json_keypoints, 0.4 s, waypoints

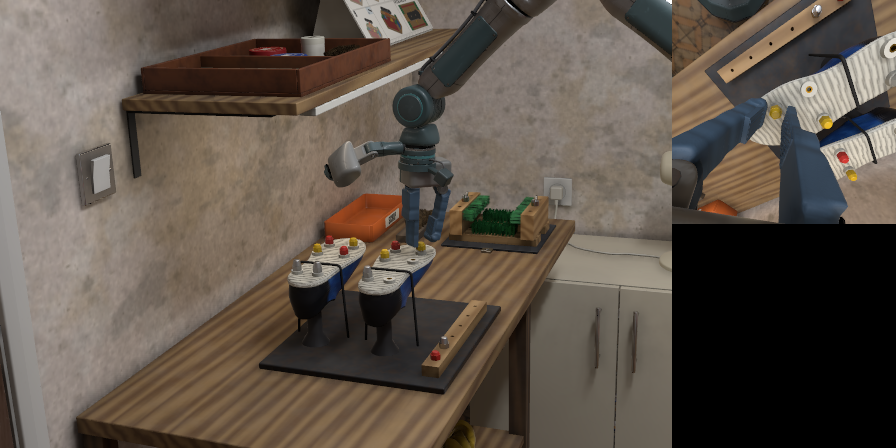R 620 -193 1001, 5 2 -100, 88 48 5, 23. Camera 476 1542 1557, 16 -94 -29, -99 -15 -5
{"arm": {"points": [613.9, -195.6, 1120.7, 601.2, -203.1, 999.7, 638.5, -182.7, 1002.0]}}

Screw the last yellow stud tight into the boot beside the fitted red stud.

{"arm": {"points": [611.1, -194.0, 1120.9, 609.4, -208.5, 999.9, 613.9, -166.2, 1002.3]}}
